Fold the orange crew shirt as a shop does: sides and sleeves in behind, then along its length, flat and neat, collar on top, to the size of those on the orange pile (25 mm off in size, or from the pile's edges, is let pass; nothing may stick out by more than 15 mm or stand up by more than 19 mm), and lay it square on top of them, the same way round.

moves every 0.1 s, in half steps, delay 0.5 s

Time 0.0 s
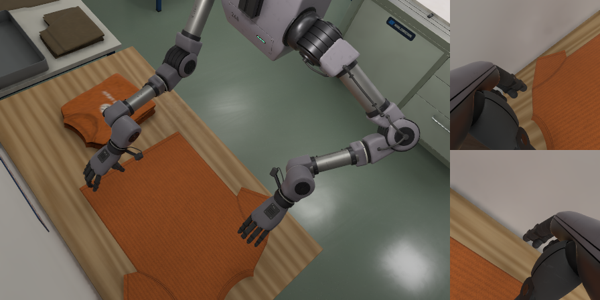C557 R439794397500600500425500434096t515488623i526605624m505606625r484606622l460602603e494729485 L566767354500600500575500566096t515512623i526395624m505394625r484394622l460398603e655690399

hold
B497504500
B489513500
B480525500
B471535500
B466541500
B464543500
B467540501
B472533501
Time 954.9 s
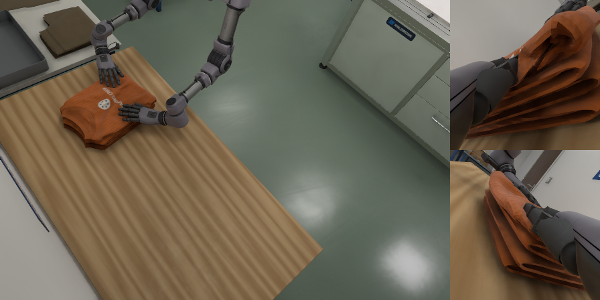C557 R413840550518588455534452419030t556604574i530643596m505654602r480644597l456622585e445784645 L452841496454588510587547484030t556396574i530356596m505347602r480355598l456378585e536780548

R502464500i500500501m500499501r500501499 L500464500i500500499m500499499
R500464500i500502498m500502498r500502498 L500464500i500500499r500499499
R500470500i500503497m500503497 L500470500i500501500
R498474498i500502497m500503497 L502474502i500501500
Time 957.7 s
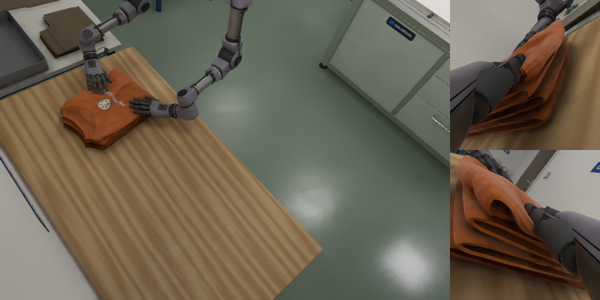C557 R401840539518588457534453419029t556604574i530643596m505654602r480645597l456621585e435781631 L462840507454588509587547484028t555396574i530359600m505346601r480354596l456378585e548783559

Rm500499502 Li500503505
Ri500499501 Lt500501501i500502503r500504504
Ri500499501 Lm500502501r500504504
Rm500498502r500499501 L502510504i500499500m500502502r500504504
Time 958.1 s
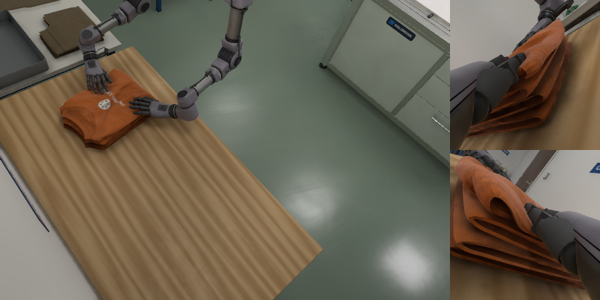C557 R401840539519588456534453419030t555604574i530644596m505654601r480645597l456622585e435781631 L462841507454588509587547483030t556396574i531355593m505346601r480354596l456378585e548783559

Ri500498502
Lr500504505
Li500500499
L502508504i500499498m500501501
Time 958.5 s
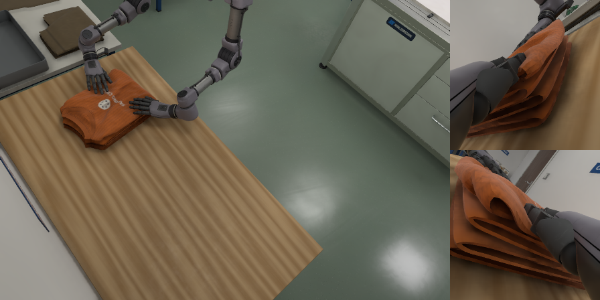C557 R401840539519588456534453419030t555604574i530644596m505654602r480645597l456622585e435781631 L462841507454588509587547483029t555396574i530357597m505346601r480355596l456378585e548783559

R502500504m500499501 L502498504
R502488504t502499500 L502486504t501500500i500499498
R504474502r500499501l500500499 L502474504t500499500i500499497
R502464500 L502464502t499499500i500499498m500499500
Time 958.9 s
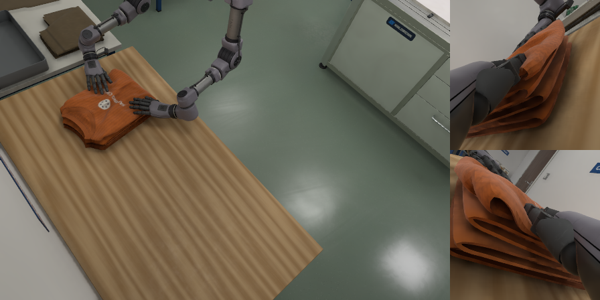C557 R401840539519588456534453419029t555604574i530643597m505653602r480645597l456622585e435781631 L462840507454588509587547483030t555396574i530356597m505347602r480355597l456378585e548783559

R500458500t501500500i500501499m500501499r500501500l500500499 L500458502m500499499r500500501
R500458500t499501500 L500460500t501500500r500498497
R500464500 L500464500t501500500r500497497
R500470500 L500468498500502500500r500498497
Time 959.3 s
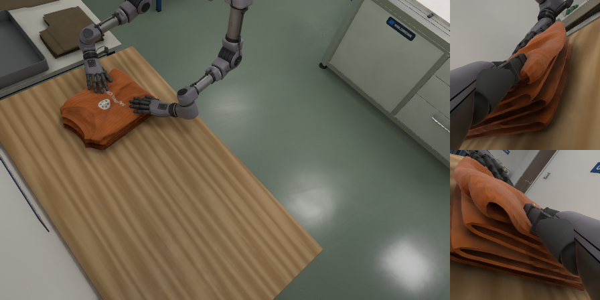C557 R402837539518589458534454418029t556603574i530642598m505652603r480644598l456622586e436781632 L462837507455589509587546483029t556396575i530358599m505348603r480358600l456378585e548783560

R498470498504494502500 L494468492498506496500
R494466496508488504500t501500500 L488466484496510492500
R492456492510486506500 L482458476496514490500t499500500
R492450494512482508500t499500500 L482452474494518486500
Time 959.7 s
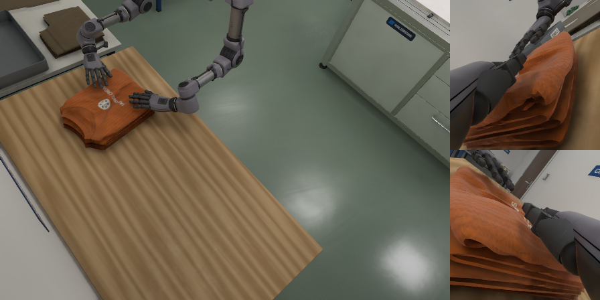C557 R402829539517589458535455418029t557604574i530643597m505653602r480645597l456622585e438782634 L463829508456589509588545483028t557396574i530359600m505347602r480357599l456378585e550783561

R492448494512480510500t497501500 L482446472494520484500
R490442494514480510500t496501500 L478442472494520484500
R490440492516478510500t496501500 L478440470494522484500
R490440492516478510500t501500500 L480440470494522482500
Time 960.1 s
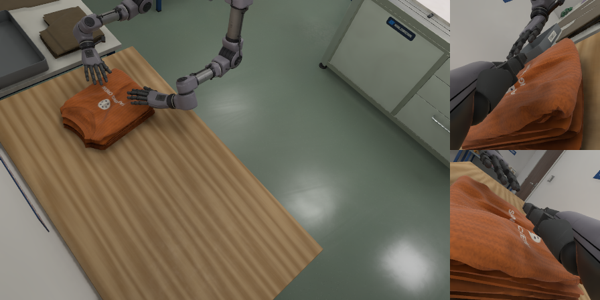C557 R401821539517592464542460419030t557603574i530643597m505653602r480645598l456622585e436781632 L461821505461591510588540476028t556396574i530359600m505347602r480356598l456378585e546783557

R492444492514480508500 L480444470494520484500
R494450494514482508500 L482450474494518486500
R494458496512484508500 L484458480496516488500
R496466496510488506500 L486466484496512490500
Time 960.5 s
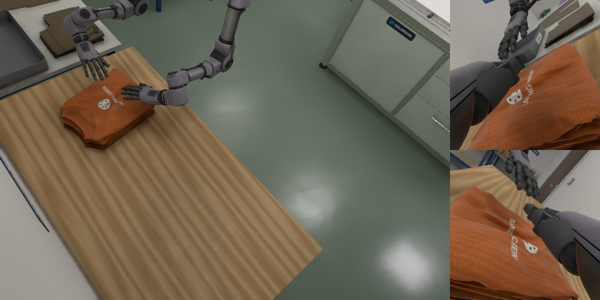C557 R399809538515596476557472423029t553605574i530643597m505653602r480645598l456622585e432778623 L457809499473596510587528460028t555396574i530359600m505347602r480356598l456378585e534780547

R498480498506492502500 L492480490498506492500
hold
L502500502500500500500
hold
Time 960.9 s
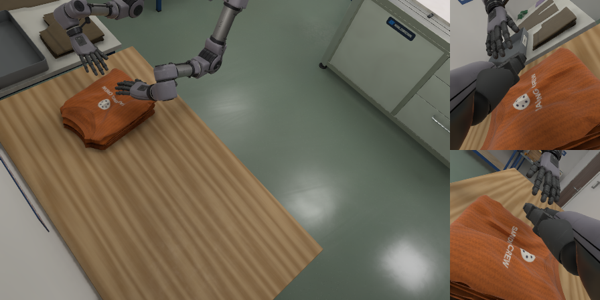C557 R397798537511599487569483429029t556604574i530643597m505653602r480645598l456622585e428774612 L453798493485598509583517447028t555396574i530359600m505347602r480356598l456378585e521774538

R500500502 L502500502
R508500512 L510502512
R520502524 L520502524
R530502534 L528502534
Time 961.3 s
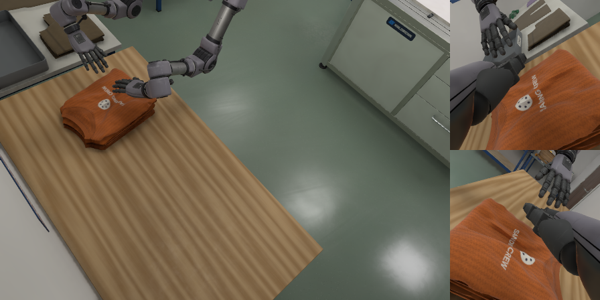C557 R397795537510599490571486431029t556604574i530643597m505653602r480645598l456622585e427772610 L453795492489599508582514445028t555396574i530359600m505347602r480356598l456378585e518772536

R532500538 L530500538
R528500534 L528500536
R522502528500500500500 L522502530
R512500516 L512500516
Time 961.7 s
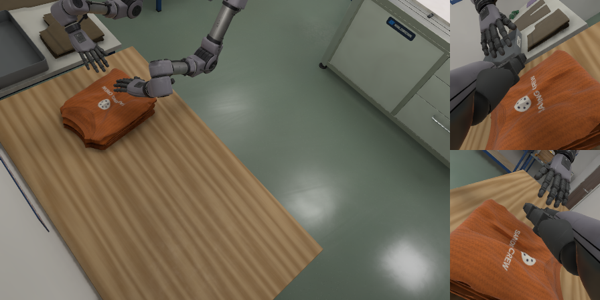C557 R399795540510599490571486431029t556604574i530643597m505653602r480645598l456622585e429774612 L455795494488599508582514445028t555396574i530359600m505347602r480356598l456378585e520774538

R504500506
hold
hold
hold
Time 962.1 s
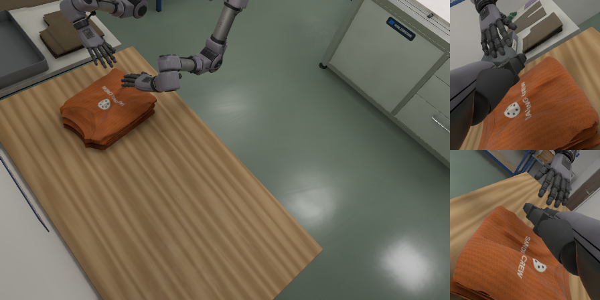C557 R405795547510599490571486431029t556604574i530643597m505653602r480645598l456622585e434778619 L461795502488599508582514445028t555396574i530359600m505347602r480356598l456378585e525778545

hold
L500502500
hold
hold
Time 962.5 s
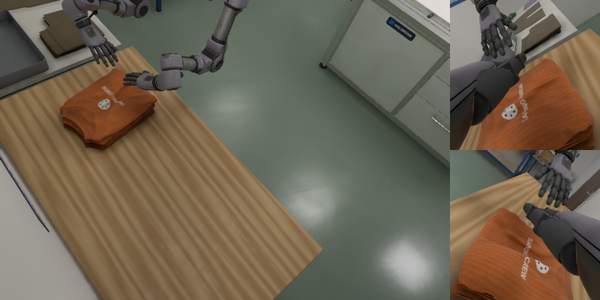C557 R405795548510599490571486431029t556604574i530643597m505653602r480645598l456622585e434778620 L461795502488599508582514445028t555396574i530359600m505347602r480356598l456378585e526778545

hold
B504500500
B515500500
B530500500
B544500500
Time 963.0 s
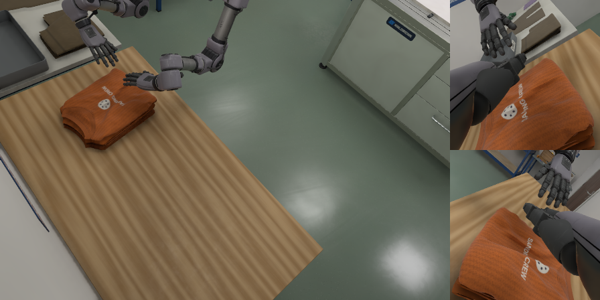C557 R405795548510599490571486431029t556604574i530643597m505653602r480645598l456622585e434778620 L461795502488599508582514445028t555396574i530359600m505347602r480356598l456378585e526778545

B553500500
B557500500
B554500501
B548500501
B537500500
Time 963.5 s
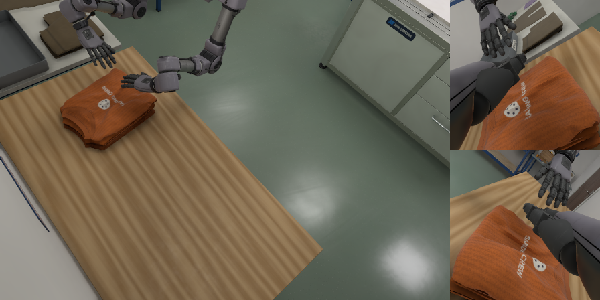C557 R400795541510599490571486431029t556604574i530643597m505653602r480645598l456622585e427778611 L456796496488599508582514445028t555396574i530359600m505347602r480356598l456378585e519778536

B521500500
hold
hold
hold
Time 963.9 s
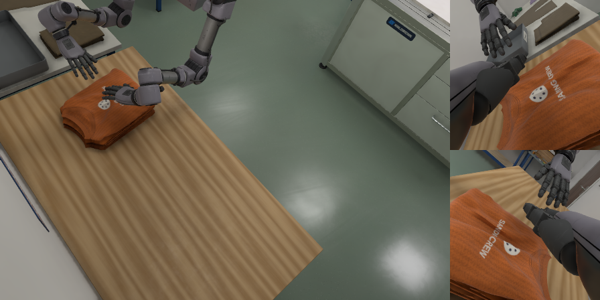C557 R385795522510599490571486431029t556604574i530643597m505653602r480645598l456622585e412778592 L441795477488599508582514445028t555396574i530359600m505347602r480356598l456378585e504778518

hold
hold
hold
hold
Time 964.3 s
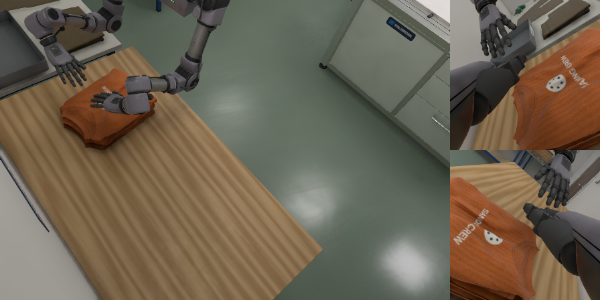C557 R380795516510599490571486431029t556604574i530643597m505653602r480645598l456622585e409778588 L436795471488599508582514445028t555396574i530359600m505347602r480356598l456378585e501778514

hold
R498512496496504498500 L498512496502496504500
R494528492494510496500 L494528492502490508500
R492538490492512494500 L494538490504488510500
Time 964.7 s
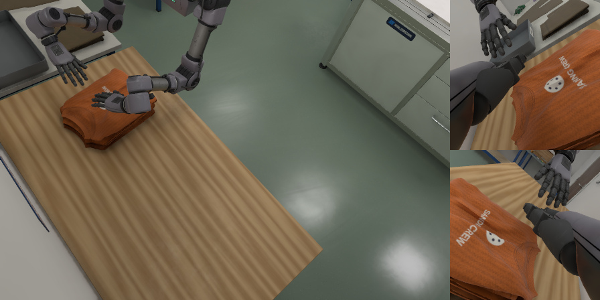C557 R380795516510599490571486431029t556604574i530643597m505653602r480645598l456622585e409778588 L436795471488599508582514445028t555396574i530359600m505347602r480356598l456378585e501778514

R492542488490514494500 L492540490504486510500
R490548486488516492500 L490548486504484512500
R490552486488518492500 L490552486506482514500
R490554484486518492500 L488554486506482516500
